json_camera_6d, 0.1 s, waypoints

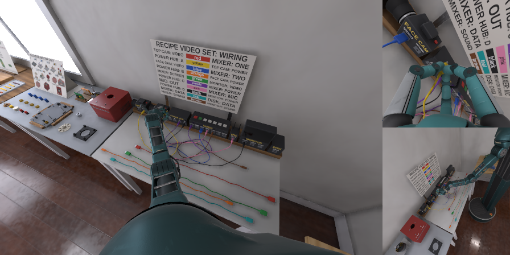R -166 -95 899, 33 -34 88, 89 -19 -41, 1, tips 0 -13 152, 0 0 147, -11 7 152. Base. Head -18 50. Camera 794, 0 -65 -76
{"arm": {"position": [-0.166, -0.095, 0.899], "rotation": [-0.310, -0.920, -0.238, 0.890, -0.193, -0.413], "gripper": 0.001, "thumb": [0.000, -0.013, 0.152], "index": [0.000, 0.000, 0.147], "middle": [-0.011, 0.007, 0.152]}, "base": [0.000, 0.000, 0.000], "head": [-0.308, 0.869]}

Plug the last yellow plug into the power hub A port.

{"arm": {"position": [-0.165, -0.096, 0.899], "rotation": [-0.303, -0.923, -0.237, 0.890, -0.185, -0.417], "gripper": 0.000, "thumb": [0.000, 0.003, 0.143], "index": [-0.008, -0.005, 0.140], "middle": [0.010, -0.006, 0.138]}, "base": [0.000, 0.000, -0.001], "head": [-0.305, 0.870]}
